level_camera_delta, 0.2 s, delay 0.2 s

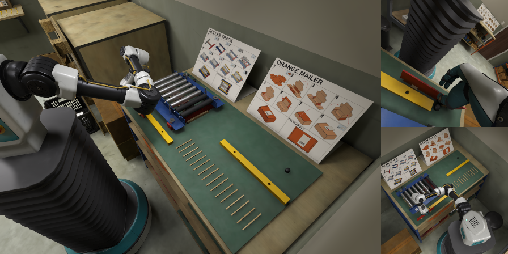R -360 663 862, -1 100 0, -82 -1 -57, 18, tips 15 31 124, 24 63 125, 6 64 126, -10 40 66, -21 39 60. Base. Camera 757, -5 73 68, 100 6 0

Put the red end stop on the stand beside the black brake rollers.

R499528500500500500490t500504500i500495500m500494500r500500500l500500500 B500500500
